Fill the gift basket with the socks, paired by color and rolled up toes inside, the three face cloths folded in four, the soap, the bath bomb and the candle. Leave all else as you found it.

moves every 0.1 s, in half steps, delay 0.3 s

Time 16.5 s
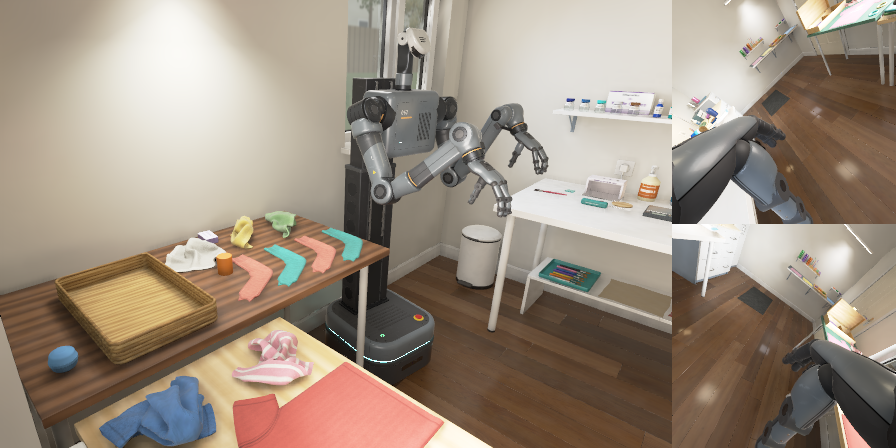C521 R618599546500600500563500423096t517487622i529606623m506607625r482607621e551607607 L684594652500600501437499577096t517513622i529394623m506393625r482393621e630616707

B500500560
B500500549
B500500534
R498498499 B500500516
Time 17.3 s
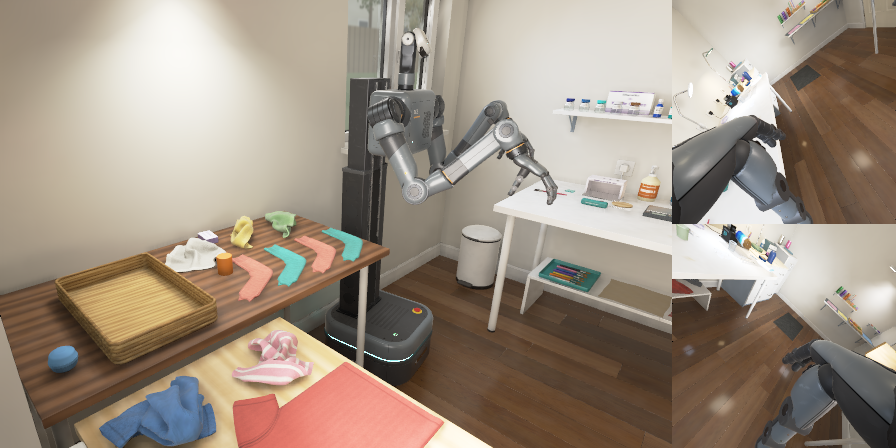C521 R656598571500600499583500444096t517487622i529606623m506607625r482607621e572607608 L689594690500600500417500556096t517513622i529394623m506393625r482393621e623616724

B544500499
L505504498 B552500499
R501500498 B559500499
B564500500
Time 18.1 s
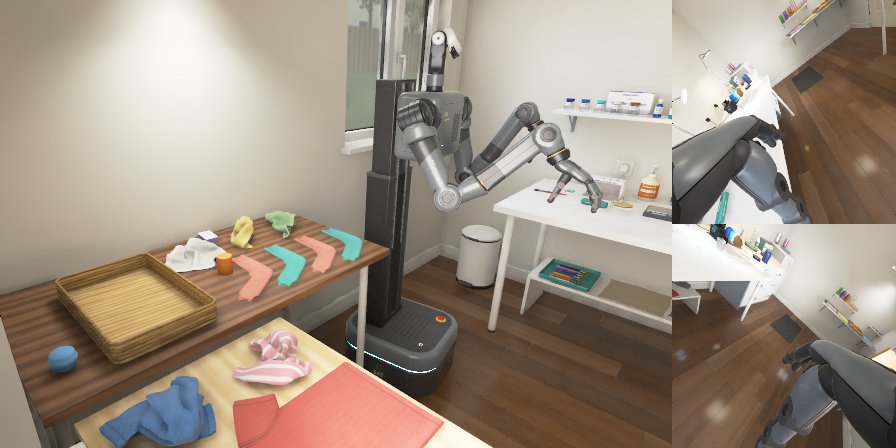C521 R686598548500600499582499443096t517487622i529606623m506607625r482607621e605607585 L720594668500600500418500557096t517513622i529394623m506393625r482393621e657616701

B556500499
B549500499
B541500500
B531500500
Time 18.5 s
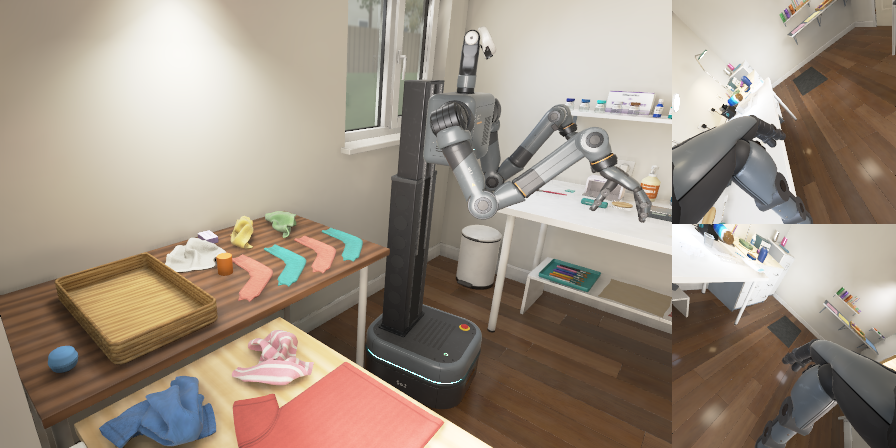C521 R706598534500600499582500443096t517487622i529606623m506607625r482607621e622607573 L741594653499600500418499557096t517513622i529394623m506393625r482393621e674616689

B520500500
hold
hold
hold
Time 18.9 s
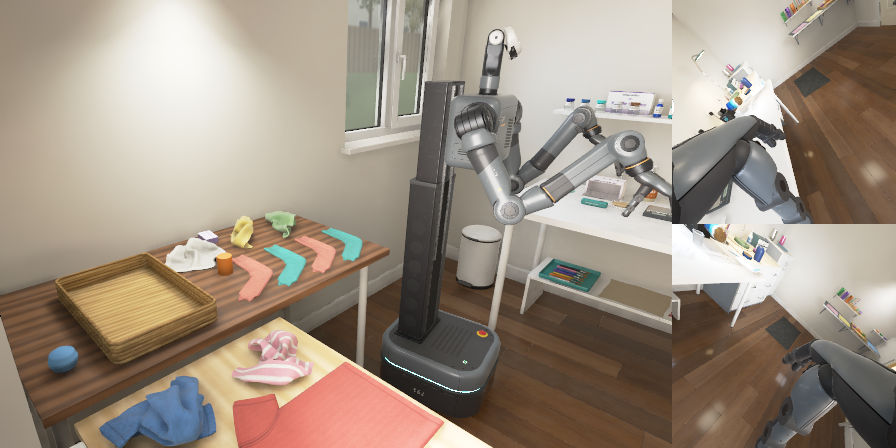C521 R722599522500600499582500443096t517487622i529606623m506607625r482607621e639607561 L757594642499600501418499557096t517513622i529394623m506393625r482393621e691616677

hold
hold
hold
hold
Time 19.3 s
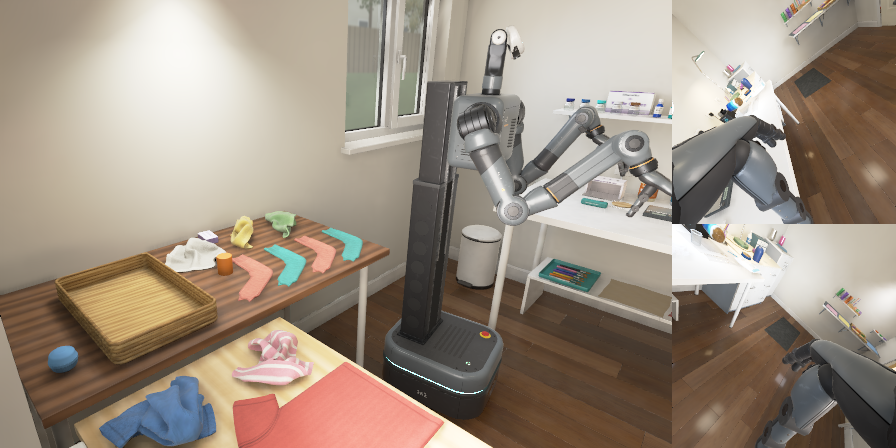C521 R722598522500600499582499443096t517487622i529606623m506607625r482607621e639607561 L757594642500600500418500557096t517513622i529394623m506393625r482393621e691616677

hold
hold
hold
hold
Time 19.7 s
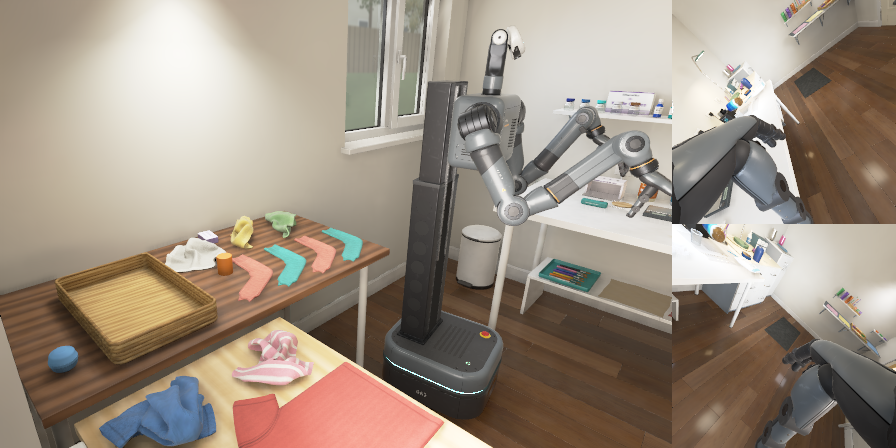C521 R722598522500600499582500443096t517487622i529606623m506607625r482607621e639607561 L757594642500600500418499557096t517513622i529394623m506393625r482393621e691616677

B500500498
B501500494
B503500489
B504500483
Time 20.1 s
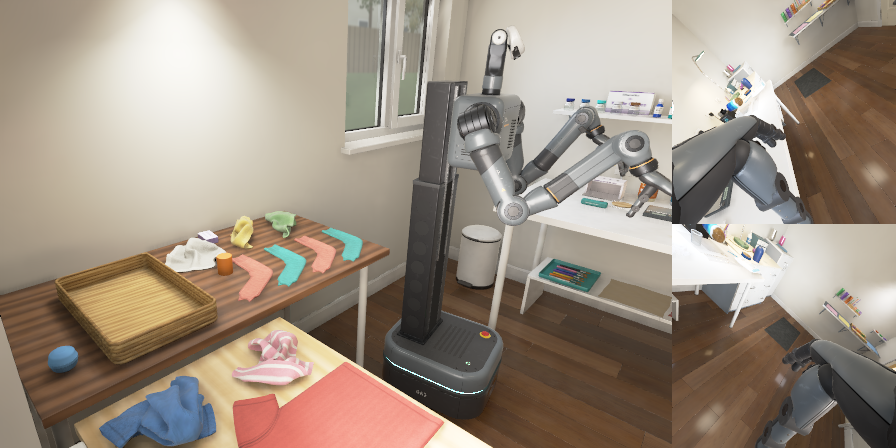C521 R722598522500600499582500443096t517487622i529606623m506607625r482607621e639607561 L757594642500600500418499557096t517513622i529394623m506393625r482393621e691616677

B505500479
R499500497 B506500474
B507500471
R498500499 B508500466
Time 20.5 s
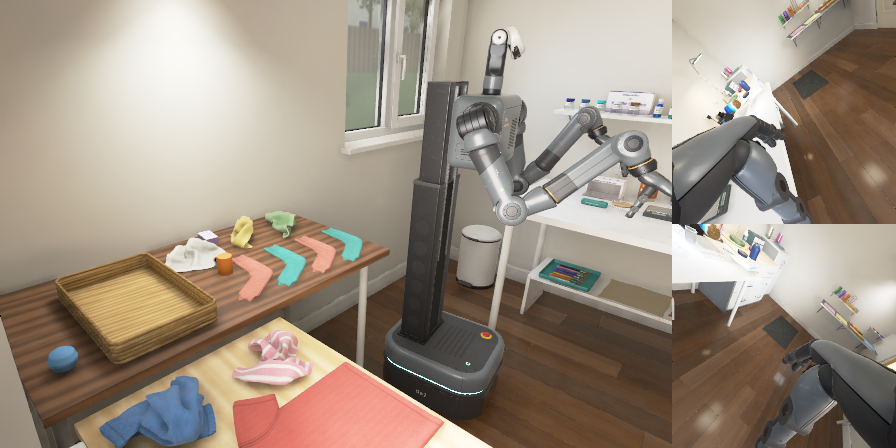C521 R719598518500600499580500440096t517487622i529606623m506607625r482607621e637607560 L758594636500600500420500560096t517513622i529394623m506393625r482393621e693616673

L499500497 B509500462
B510500458
B511499454
B512499450
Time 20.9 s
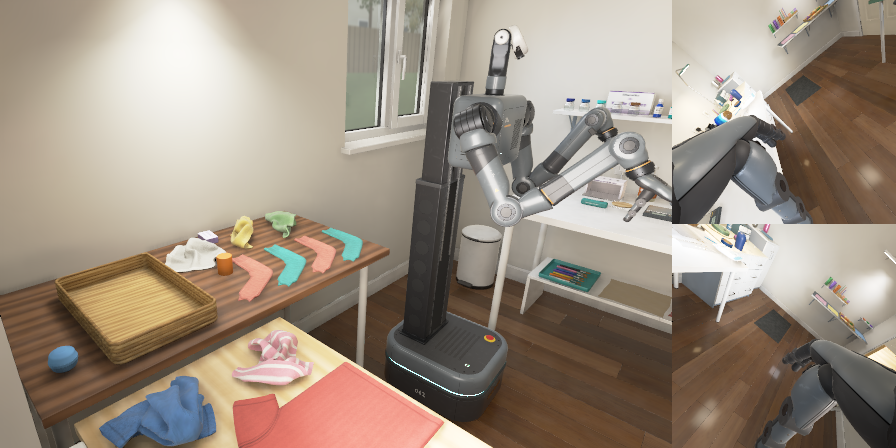C521 R711598510500600499575500434096t517487622i529606623m506607625r482607621e633607558 L759594624500600500425500566096t517513622i529394623m506393625r482393621e697616667

B513499447
R498500499 B513499444
B514499439
B515499435
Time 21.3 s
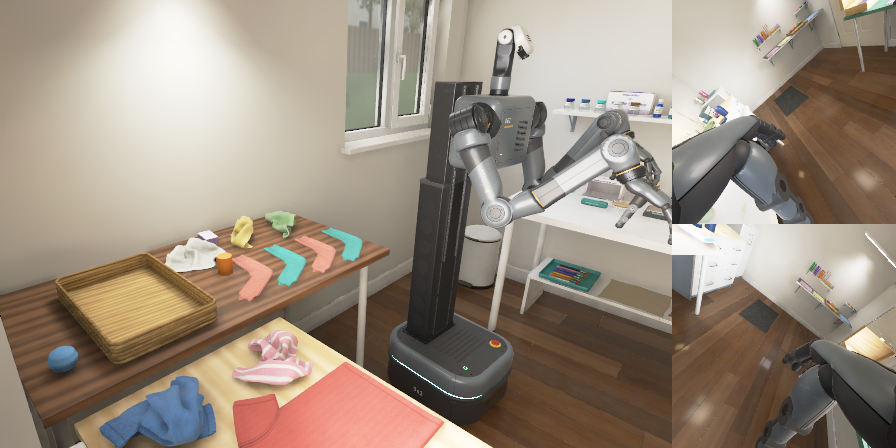C521 R693598494500600499564500423096t517487622i529606623m506607625r482607621e622607554 L759594600500600500436500577096t517513622i529394623m506393625r482393621e705616650

L499498497 B516499433
B517499430
B518499428
R498500499 B518499425
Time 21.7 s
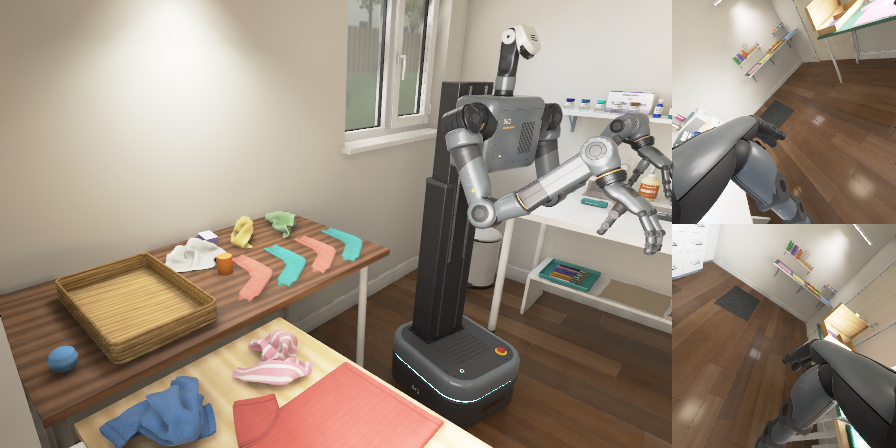C521 R669598480500600499548500412096t517487622i529606623m506607625r482607621e610608552 L754594572500600500452500588096t517513622i529394623m506393625r482393621e710616630

B518498422
B519498419
B519498420
B520498419
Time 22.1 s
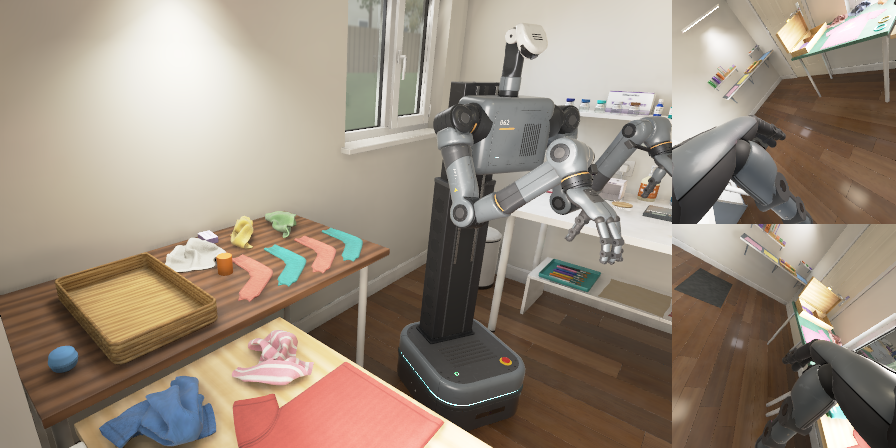C521 R643598470499600499531500405096t517487622i529606623m506607625r482607621e600608552 L743594544500600501469499595096t517513622i529394623m506393625r482393621e712616612

B520498416
B521498415
B521498414
L497500501 B521498414
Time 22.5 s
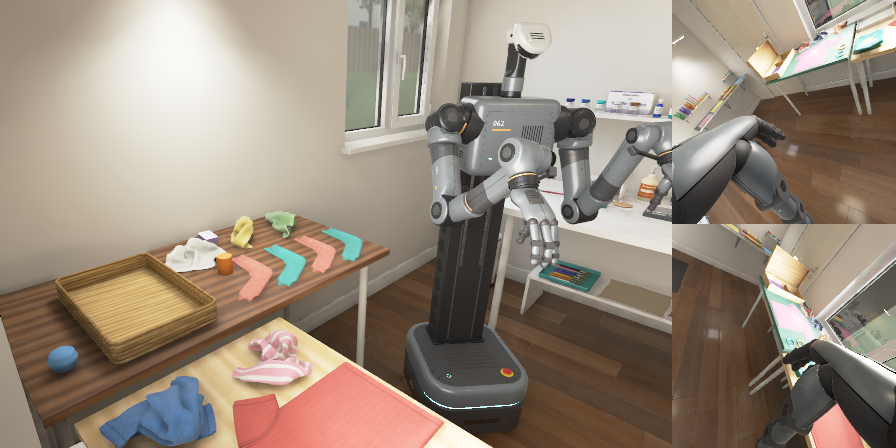C521 R607598465499600500507500400096t517487622i529606623m506607625r482607621e585608555 L722594512500600501494499600096t517513622i529394623m506393625r482393621e708616587

B520498413
B520498414
B521498413
B521498414
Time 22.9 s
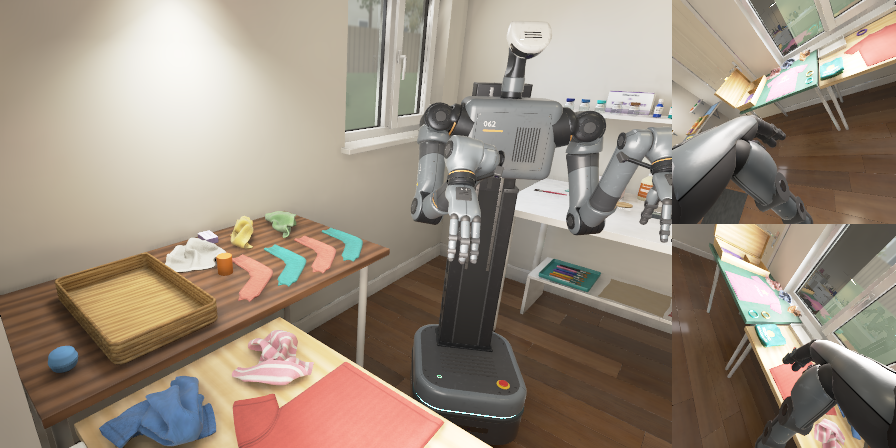C521 R568598470499600500480500402096t517487622i529606623m506607625r482607621e571608562 L691594485500600501520499598096t517513622i529394623m506393625r482393621e698616561

B520498415
B520498416
B520498416
B520498418
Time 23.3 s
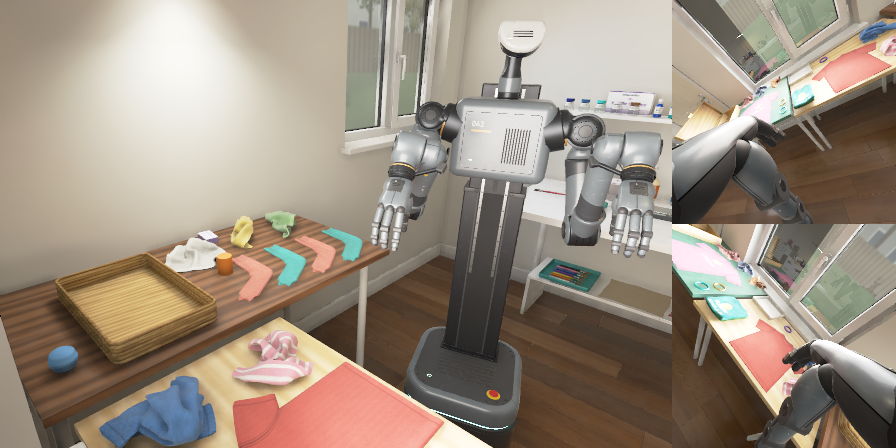C521 R532598485499600500455500411096t517487622i529606623m506607625r482607621e558608573 L655594467500600500545499589096t517513622i529394623m506393625r482393621e681616538

B519498420
B518498422
B518498423
B518498425
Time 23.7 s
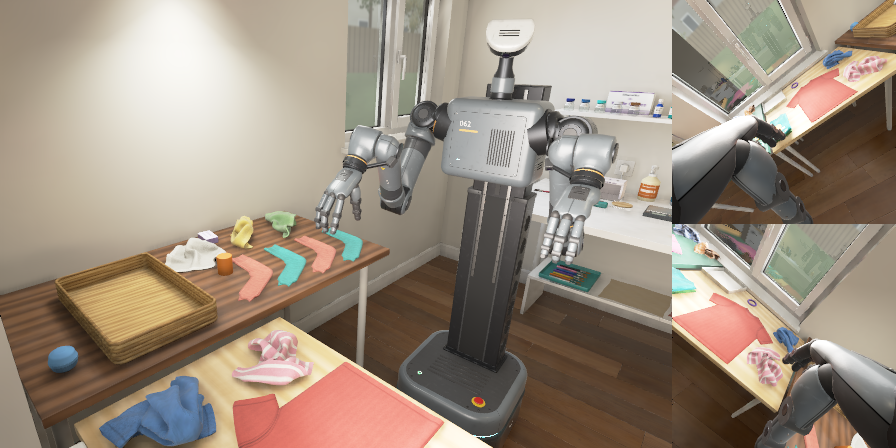C521 R502598508499600500434500425096t517487622i529606623m506607625r482607621e550608586 L616594460500600500566499575096t517513622i529394623m506393625r482393621e659616522

B517498428
B516498431
B516498434
B515498437
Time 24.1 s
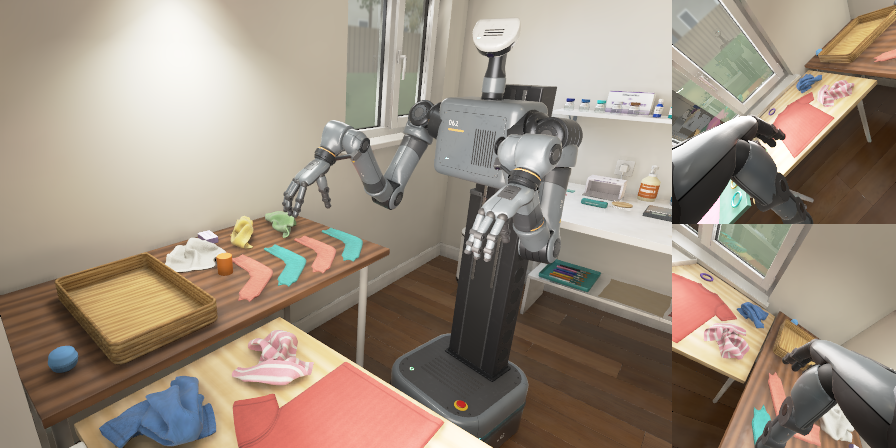C521 R480598535499600500418500442096t517487622i529606623m506607625r482607621e545608600 L580594461500600500582499558096t517513622i529394623m506393625r482393621e636616511

B514498440
B513498444
L503500499 B513498447
B512498451
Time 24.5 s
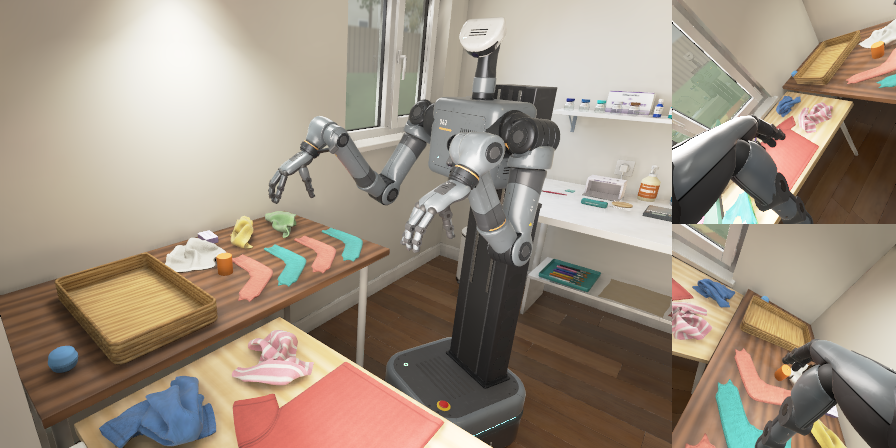C521 R466598562499600500408500460096t517487622i529606623m506607625r482607621e543608613 L549594470501600500592499540096t517513622i529394623m506393625r482393621e615616507

R501500498 B511498454
B509498458
B508498463
B507498467
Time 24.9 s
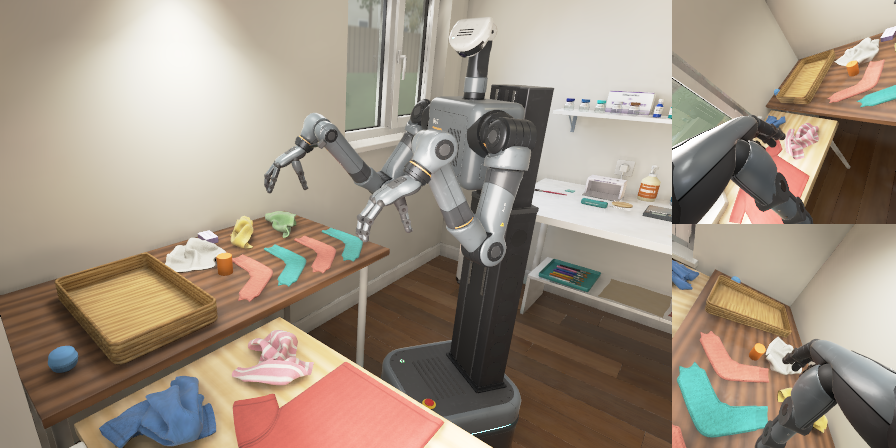C521 R460598586499600500403500476096t517487622i529606623m506607625r482607621e544608623 L526594481501600500597499524096t517513622i529394623m506393625r482393621e597616507

L503498499 B507498470
B506498474
B505498479
R501498498 B503498484
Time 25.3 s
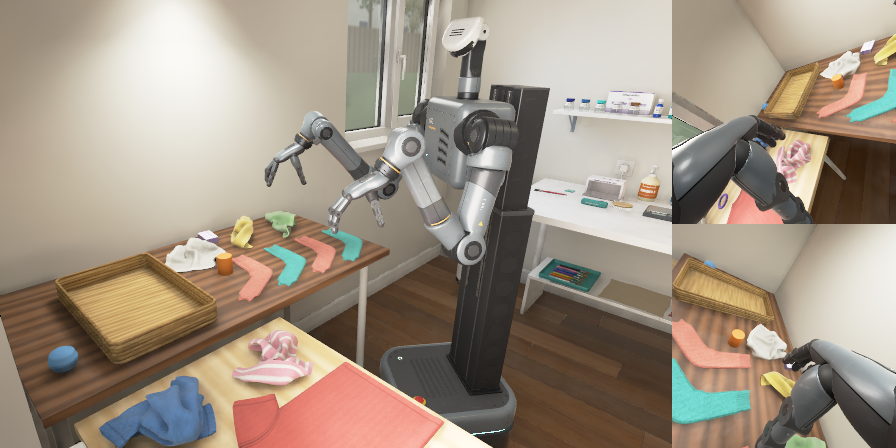C521 R457598602499600501401500487096t517487622i529606623m506607625r482607621e545608630 L512594491501600500599499513096t517513622i529394623m506393625r482393621e585616509

R501498496 L503500499 B502498488
B501498492
hold
hold
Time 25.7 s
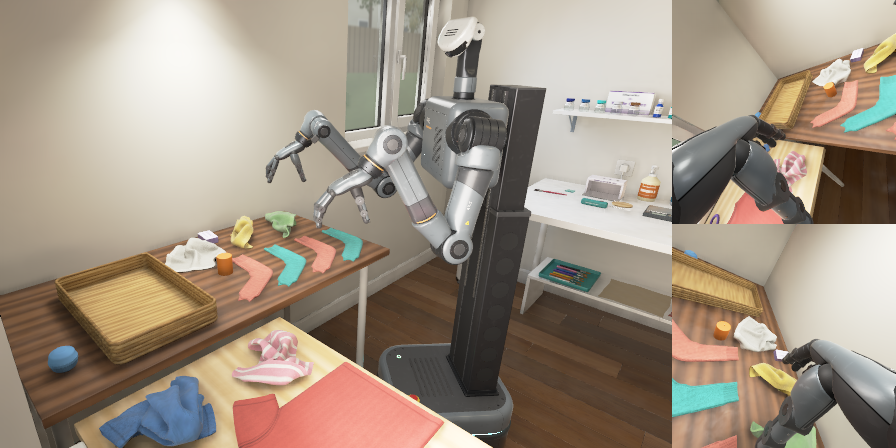C521 R457598612500600500400500494096t517487622i529606623m506607625r482607621e546607634 L504594497501600500600499506096t517513622i529394623m506393625r482393621e578616510

hold
R513518511500492500500t500503501i500497501m500496500r500496500e517508534 L490530526500504500500t500497501i500503501m500504500r500504500e538502481 B500500500
R526536521500484500500t500505501m500499500r501494500e534514565 L479562552500508500500t500495501m500501500r501506500e570502463
R532544528500480500500t500516504i499491503m500495501e544518558 L479578565500508500500t500484504i499509503m500505501e569504478
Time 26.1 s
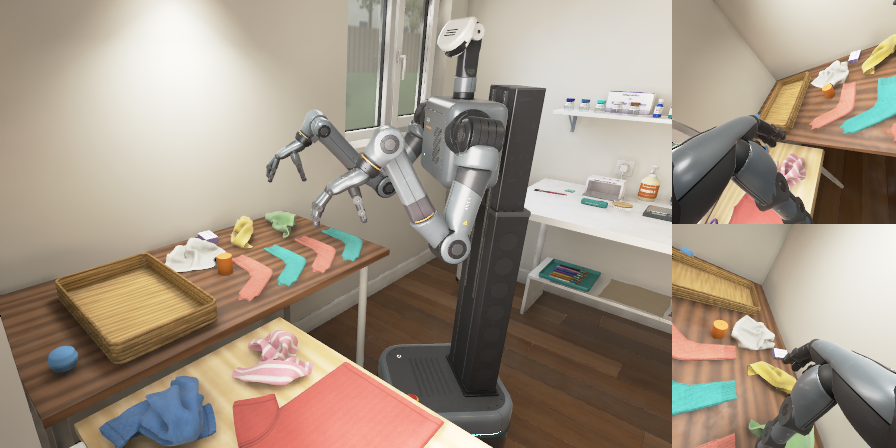C521 R457598613500600501400500495096t517487622i529606623m506607625r482607621e547607634 L503594498501600500600499505096t517513622i529394623m506393625r482393621e577616510

R532542528498480499500t500503501i500498501m500496500e548518536 L478578567502508501500t500497501i500502501m500504500
R528542526498480499500t500505500i500495500m500491500r500495500 L475576563502508501500t500495500i500505500m500509500r500505500
R527542524500480500500t500503499i500495499m500489500r501493500 L473576563499508502500t500497499i500505499m500511500r501508500
R528544526500480500500t500507499i499492499m500490500r501490500 L475576563499510502500t500493499i499508499m500510500r501510500e525502503
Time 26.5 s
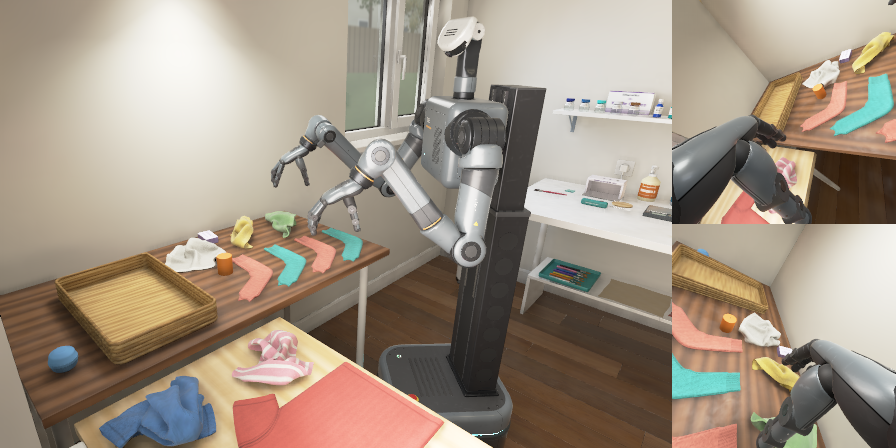C521 R462605618499600501401500483089t517496625i528600625m506603625r483601621e555611645 L499607508501600500600499500089t517504625i528400625m506397625r483399621e590617507

R533542526498480499500t500503499m500495499r500495500 L478574567502510501500t500497499m500505500r500505500e518500498
R538540524498482499500t500503500i499494499m500495500r500495500 L488560575502508501500t500497500i499506499m500505500r500505500e511500504
R541540522500482500500t500505500i500496500m500495500r500495500 L498544587t500495500m500505500r500505500e505502509
R543542521500482500500i500495500m500495500 L504536594500506500500i500505500m500505500e501502509
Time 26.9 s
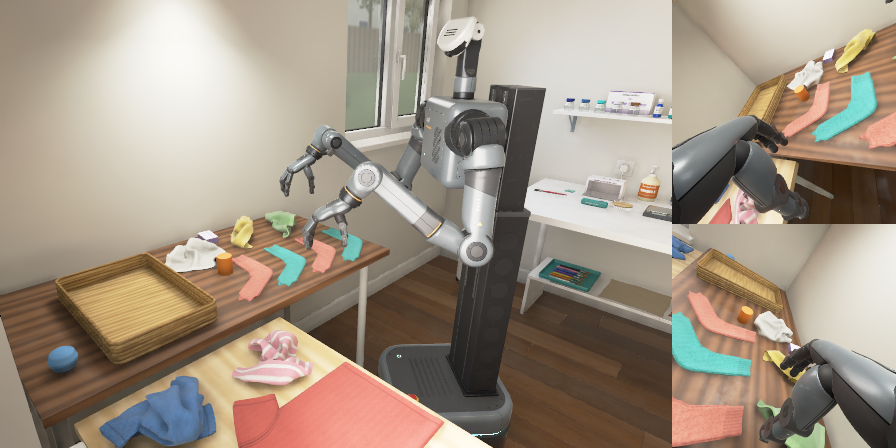C521 R467614622499600500405500470076t517501624i528593626m506593625r483594621e563613649 L494621520500600499600500494076t517499624i528407626m506407625r483406621e594617508

R545540522500484500500t500504500i500495500m500495500r500495500 L504536594500506500500i500505500m500505500r500505500e494502509
R545538522500484500500t500504500m500496500r500495500 L502536593502506501500t500496500i500505500m500504500r500505500e486500499
R544540519501482498500t500504500i500495500m500495500r500495500 L503536591502506501500t500496500i500505500m500505500r500505500e478500496
R544540519501482498500t500504500i500496500r500495500 L503538591500506500500t500496500i500504500r500504500e478502506
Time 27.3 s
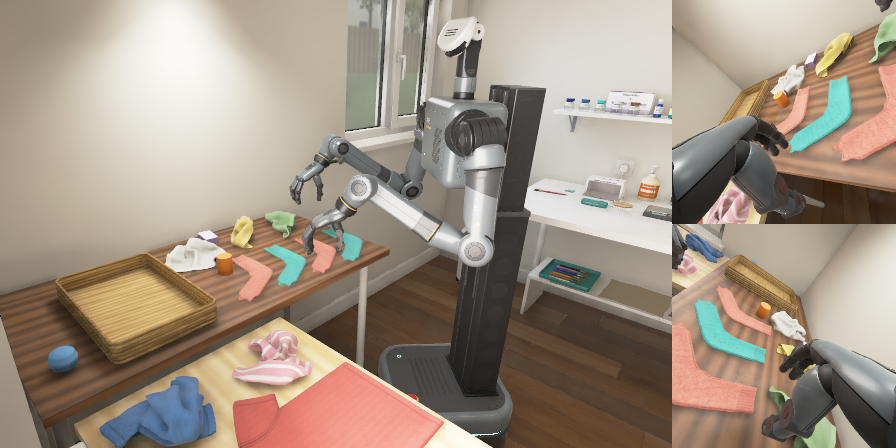C521 R477624628499600500410499455063t517506624i527586625m506586624r484587621e578615654 L493633541501600500599499489063t517494624i527414625m506414625r484413621e595617510

R543540521500484500500t500504500i500496500m500496500r500496500 L506536593500506500500t500496500i500504500m500504500r500504500e471500503
R539538520500486500500t500504500 L523528582t500496500e486500503
R533536515500488500500t500504500i500497500r500497500 L541520566t500496500i500502500r500503500e510502508
R529534514500488500500t500515498i499491499m500495499 L549514560502500501500t500485498i499509499m500505499e508500501
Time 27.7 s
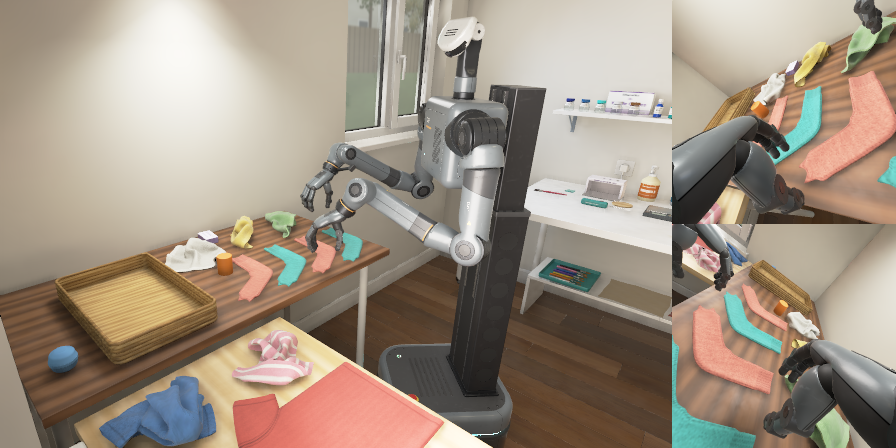C521 R486631631500600500416500445055t517510624i527581625m506581625r484582621e587615656 L494640559500600500599500485055t517490624i527419625m506419625r484418621e591618511

R527534513498488499500t499503500i500497500m500497500r500497500 L552512559t499497500i500502500m500503500r500503500e503500499
R527534513498488499500t500505500i500496500m500497500 L552516559t500495500i500504500m500503500e509502510
R528534515500490500500t500497501i500501501r500498500 L549516560t500503500i500499500m500499500r500502500e507502516
R530534516502490501500i500501500 L550514563t500501500m500501500r500502500e496502511
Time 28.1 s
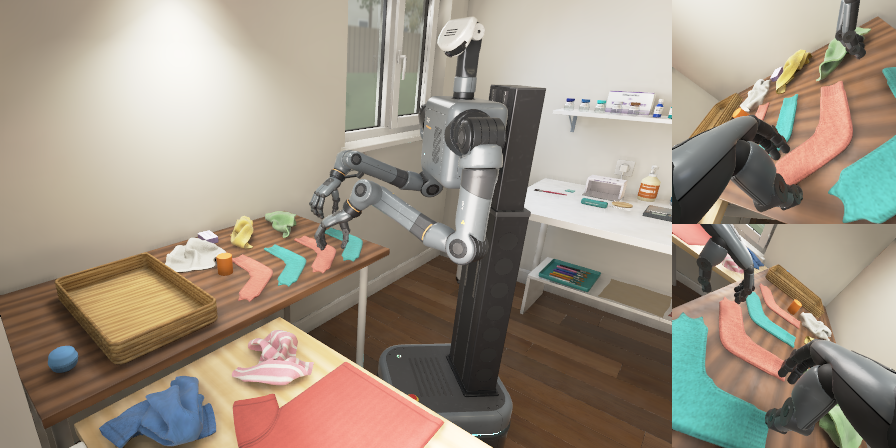C521 R493639635499600500422500437044t517517623i526576625m506578624r485578621e596613659 L501645575500600500599500484044t517483623i526423625m506422625r485422621e590618512

R527534513500490500500i500501500 L546516557i500499500r500501500e482500502
R517538507 L530526533e486498497
R504538501500498500500 L509534510e496498494
R501524498 L500524500
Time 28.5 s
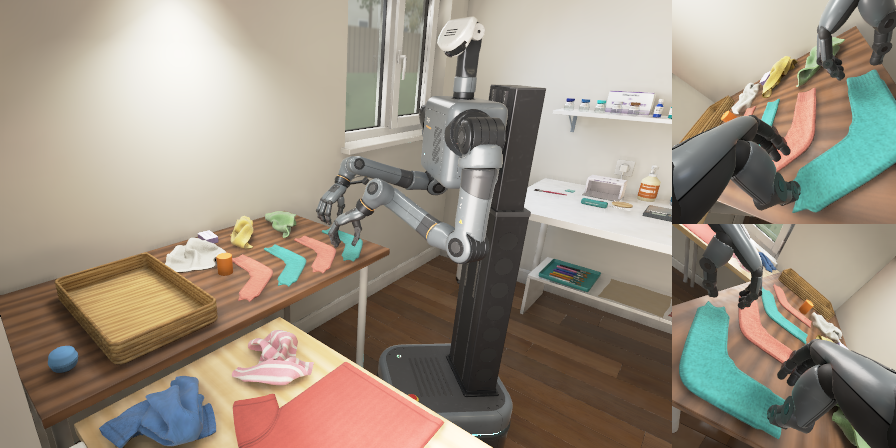C521 R499647638499600500428500431039t517519624i526574625m506575624r485576621e603612660 L512648588499600500599501484039t517481623i526426624m506424625r485424621e590618514

R500508500
hold
L500500500
R498500499t500502500i500498500m500498500r500498500 L500502500t500498500i500502500m500502500r500502500
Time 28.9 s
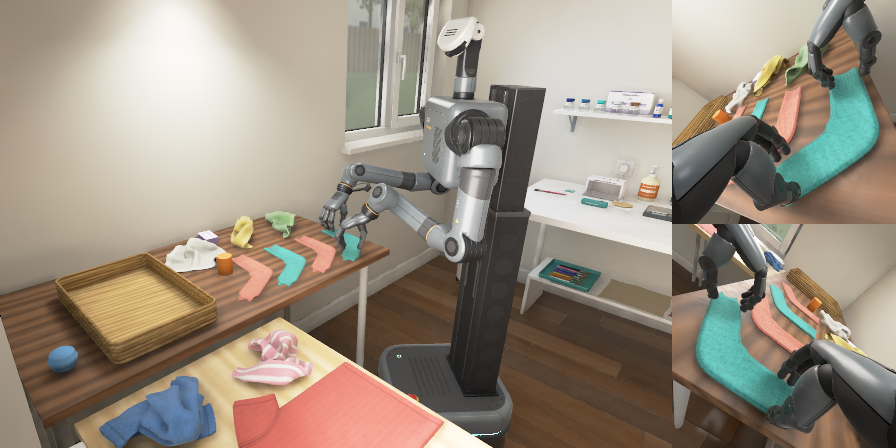C521 R502654639500600500430500429040t517519624i526575625m506575624r485576621e605611660 L516654592500600500599500484040t517481623i526425625m506425625r485425621e589618513

R497506497t500505499i500497500m500499500 L498510499t500495500i500503500
R495512496t500502500i500499500m500498500r500498500 L499516497t500498500i500501500
R497512497m500499500 L501514498t500494499i500503499m500502499
R499508497 L500508500t500501500i500499500m500501500
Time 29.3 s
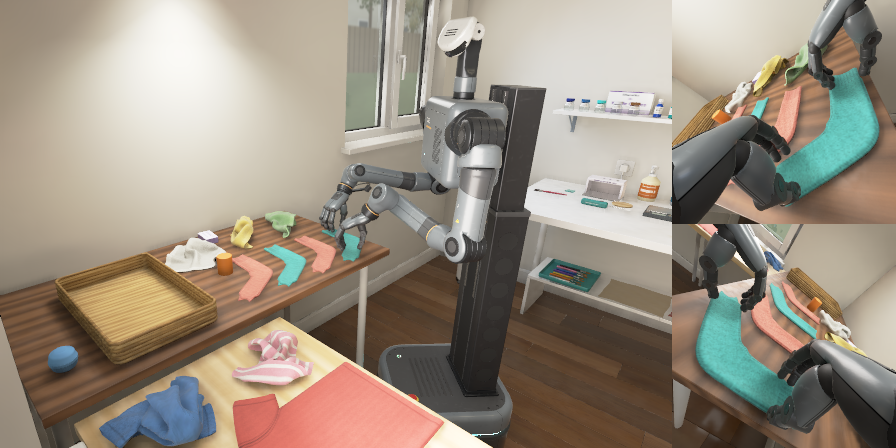C521 R501654639500600500430500429039t517519624i526574625m506575624r485575621e605611660 L516654592500600500599500484039t517481623i526426625m506425625r485425621e589618513

R501506498 L500506500i500499500m500499500
R500506500 L500504500m500499501
R500506500 L500506500m500499500
R500506500 L500506500
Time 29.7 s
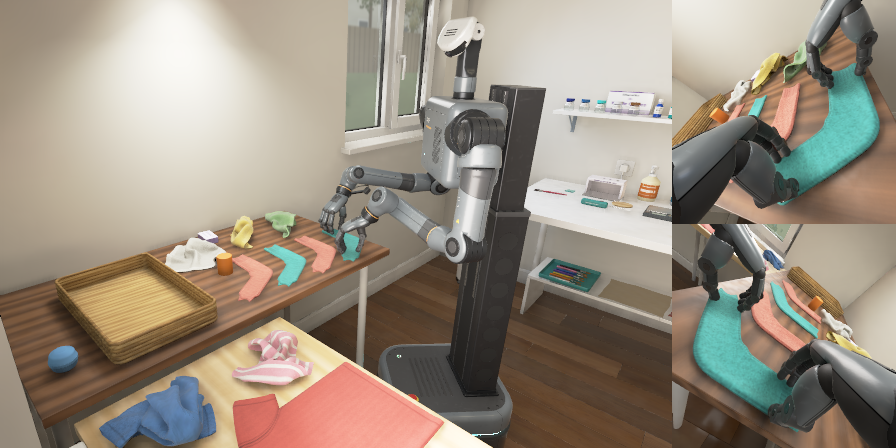C521 R501656639500600500430500429036t517521624i526573625m506573624r485574621e604612659 L516657592500600500599500484032t517476623i526428624m506428624r485426621e589618512

R502506501 L500506500
R502506501 L500504500
R500504500 L500504500
R500506500 L500506500
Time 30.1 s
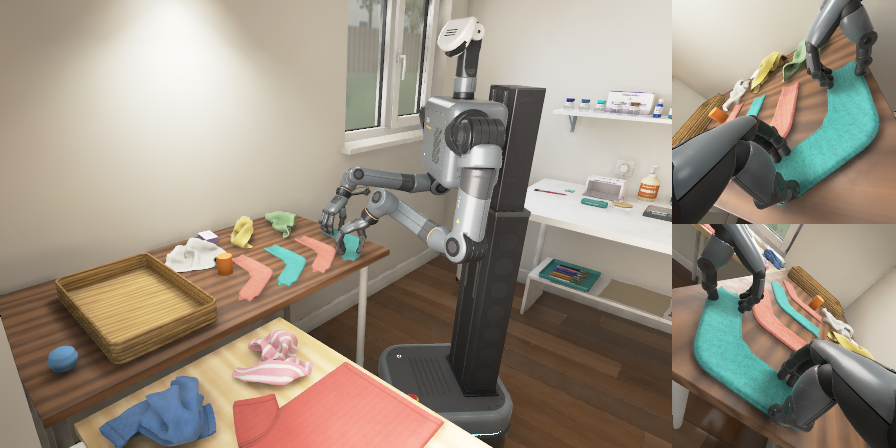C521 R501657638500600500430500429036t517521624i526573625m506573624r485574621e604612659 L516658592500600500599500484035t517479623i526427624m506427625r485426621e589618512

Ri500499500 L500506500
L500508500
Lt500501500
L500506500
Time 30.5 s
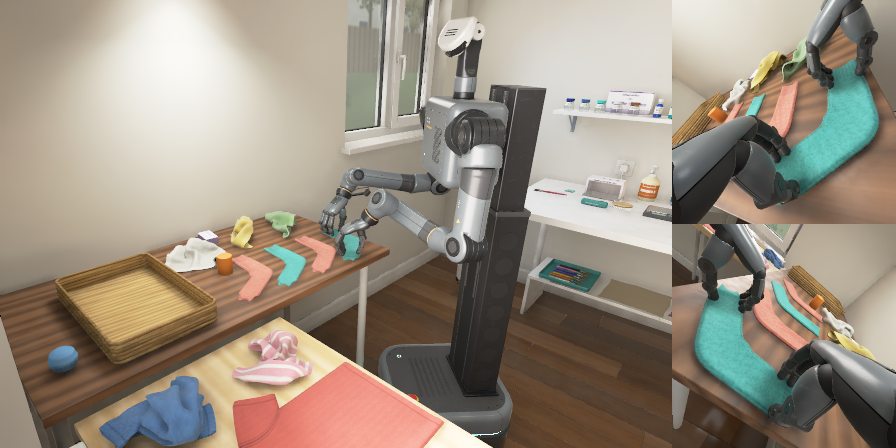C521 R501658639499600500430500429036t517521624i526573625m506573624r485574621e604612659 L516659592500600500599500484035t517479623i526427624m506427624r485426621e589618512

Lt500501501
Lm500500501
Li500500501
Rm500501501 Lt501502501
Rt500503500i500497500m500498501r500497500 Lt500498500i500502500m500503500r500503500
Rt500506499m500499500r501494500 Lt501494499i500504499r501507500
Rt501517496i499491498m500496498r501494500 L500506500t501484496i499509498m500505498
Rt502525493i499486497m500493498r500495500 Lt502477494i499512497m500506498r500505500
